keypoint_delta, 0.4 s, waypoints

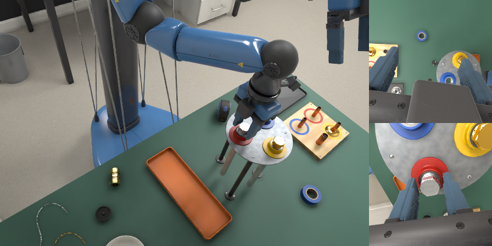R 223 576 435, 0 100 0, 57 0 -82, 39. L 410 368 506, 29 82 -49, -85 -1 -52, 94. Base. Camera 859, 9 79 60, 99 -12 0

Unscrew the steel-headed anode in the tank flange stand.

R500499500526501510475501489 L500500500 B500500500
